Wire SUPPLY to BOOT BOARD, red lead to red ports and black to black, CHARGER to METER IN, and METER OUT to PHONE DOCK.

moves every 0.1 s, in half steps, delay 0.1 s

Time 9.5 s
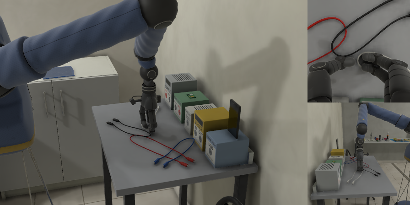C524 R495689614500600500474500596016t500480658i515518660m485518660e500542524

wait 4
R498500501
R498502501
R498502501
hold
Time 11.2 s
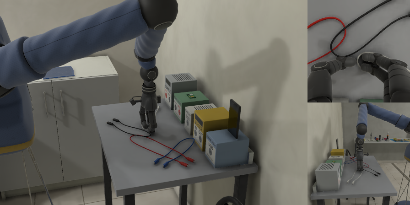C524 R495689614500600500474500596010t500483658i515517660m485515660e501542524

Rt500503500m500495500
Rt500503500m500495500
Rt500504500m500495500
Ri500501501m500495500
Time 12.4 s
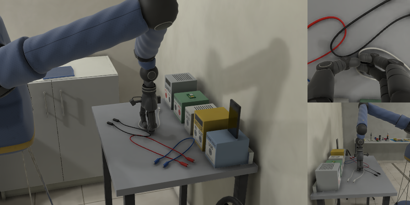C524 R495690614500600500474500596000t500493657i515508655m485505660e501542524

Rt500513491i500495498
Ri500494499m500488493
hold
Rt500512492
hold
R499492502i500494498
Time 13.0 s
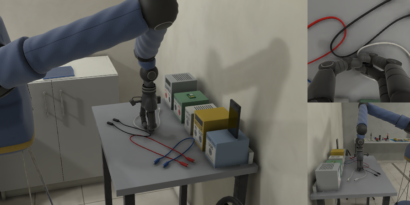C524 R495690614500600500474500596000t500498655i515506655m485500659e501542524

R499482502i500493498
R499474502t500513491
R497468505e493482496
R498462509i500493497e489476499
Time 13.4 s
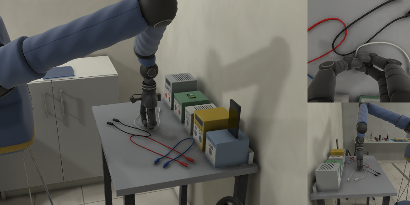C524 R495686614500600500474500596000t500498655i515506655m485501659e500541523

R497452513t500499501i500504503m500502499
R498448517t500497501m500503499
R499450519i500504503m500503499
R498460517t500499499i500501501m500500498
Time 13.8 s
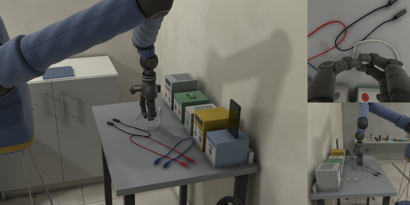C524 R495677617500600500474500596000t500497656i515509657m485503659e497535523

R497470513m500501499
R498484507t500495501i500502501m500504500
R499492502t500494503i500503502m500505502
Rt500494503m500506502
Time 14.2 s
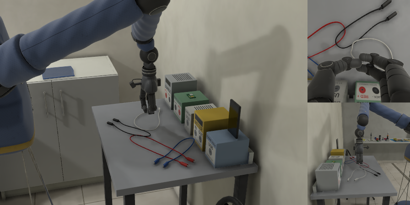C524 R495672619500600500474500596000t500496654i515510658m485503658e496532524

Rt500494503i500501501
Rt500497501
Rt500506496i500494497m500494496
Rt500514491i500490494m500489493
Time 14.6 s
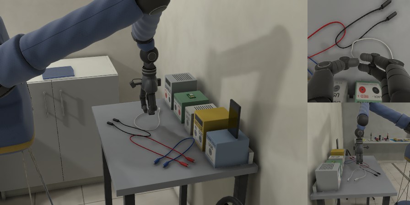C524 R495672619500600500474500596000t500490657i515512659m485509660e496532524

R497498511t500509494i500493496m500492495e501498510
R493500527t500494500i500505500m500506500e502500529
R491500548500494500500t500481504i500514503m500517502e503504547
R489502565500482500500t500478506i500516504m500518503e503506562
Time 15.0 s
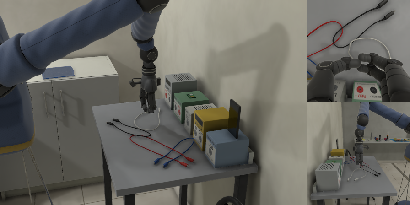C524 R495672623500600500473500596000t500492654i515509657m485508657e496531527

R487506574500470500500t500485504m500514503e502506574
R486508578500460500500m500507501e499506579
R487510580500454500500i500502500e496506582
R486514577502450499500m500501500e493506579
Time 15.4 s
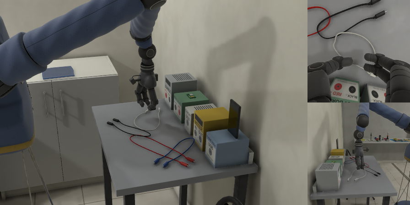C524 R493674639500600499451500587027t500474659i515523660m485524660e495531542

R488518570502454499500t500501500
R489522559502462499500m500499500
R491524542501474498500
R494524524501486498500
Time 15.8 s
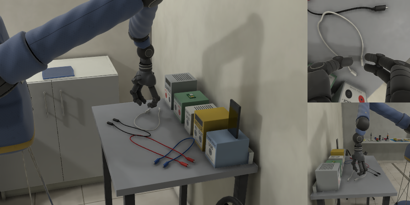C524 R491678652500600500427500568027t500474659i515524660m485525660e494532558

R497516513m500499500
R497506505
R496498501500500500500
hold
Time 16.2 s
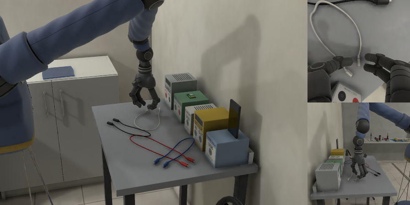C524 R490682655500600500424500565027t500475659i515524660m485524660e494535562

hold
R499500502t500501500i500499500m500499500
R499508502504494499500t500502499
R499516502505486496500t500508496i500494497m500494497
R500520500505484495500t500502499i500498499m500498499
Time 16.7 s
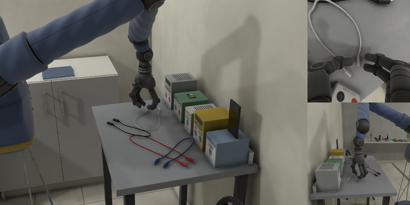C524 R490683655501600501422500563024t500476658i515523660m485523660e494536562

R499520502505486496500t500507497i500494498m500494498
R497520503503490497500t500499501i500500501m500500501e505512503
R498520501t500505498i500496499m500496499e504512507
R498516501t500497503i500502502m500502502e504512507
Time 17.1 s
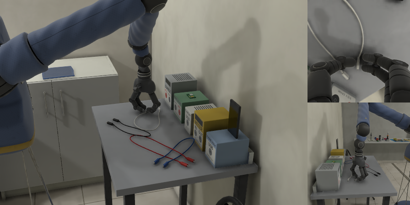C524 R490688655503600504417500555015t500481656i515518659m485518658e495538562

R498512501t500497502
hold
Ri500502501
R498500501500498500500m500501500
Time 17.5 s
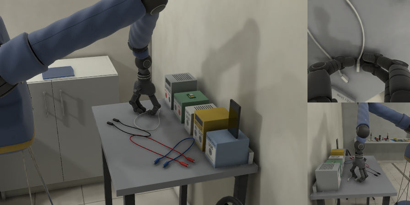C524 R491690655503600504417500555018t500479658i515519659m485520660e495539563

Ri500503501
hold
Ri500503502
R496498501t500499501
hold
Ri500503502
R498502501i500503502
R498504501
Ri500504503
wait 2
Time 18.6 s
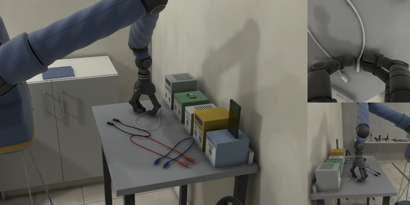C524 R491690655503600504416500554020t500478658i515520659m485520660e496539563

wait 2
Rt500505500i500497501m500495500
Ri500496501
Rm500495500
R498504501t500503500i500496501m500495500
Rt500503500i500496501m500495500
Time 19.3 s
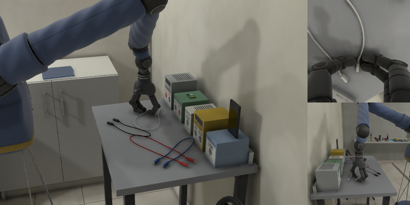C524 R490690655503600504416500555012t500482658i515518659m485516660e496539563

Ri500496501m500495500
Rt500503500i500496501m500495500
Rt500498500i500496501m500501500
Rm500501499
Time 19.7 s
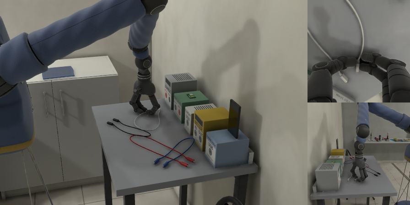C524 R490690655503600504416500555006t500485658i515515659m485511661e496539563

Ri500496500
Ri500496501
Ri500496501
Ri500496501
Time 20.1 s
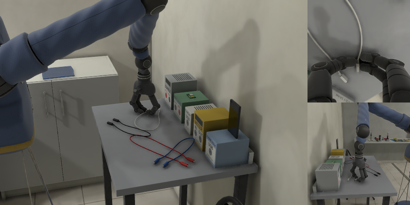C524 R490690656503600504416500555007t500483658i515512659m485512660e496539563

Ri500496501
Ri500496501
Ri500496501
Ri500496501
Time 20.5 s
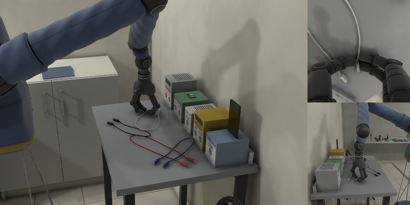C524 R490690656503600504416500555006t500482658i515509659m485513660e496539563

Ri500496501
hold
Rt500504499i500498499m500497499
Rt500511495i500493496m500492496
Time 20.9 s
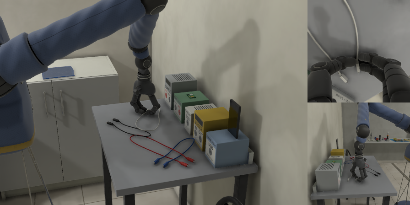C524 R490690656503600504416500555005t500482658i515507659m485513660e496539563

Rt500517490i500488493m500487493
Rt500518490i500487493m500485492
Ri500487493
Rt500516490
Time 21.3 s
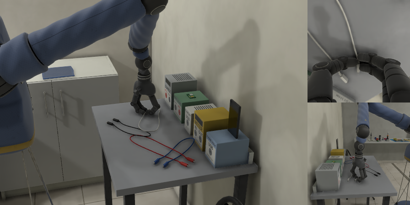C524 R490690655503600504416500555000t500487657i515505658m485511659e496539563

Rt500516490i500487493m500485492
hold
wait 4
R498492501
R498482501
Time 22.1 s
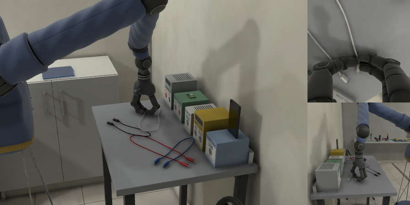C524 R490690655503600504416500555000t500487657i515505658m485511659e496539563

R494470502501504498500t500516490
R488456501505506496500t500513492i500490495m500488494
R482438503507510494500t500509495i500493497m500491496e489464474
R478420504509512493500t500508496i500494498m500492497e481452470
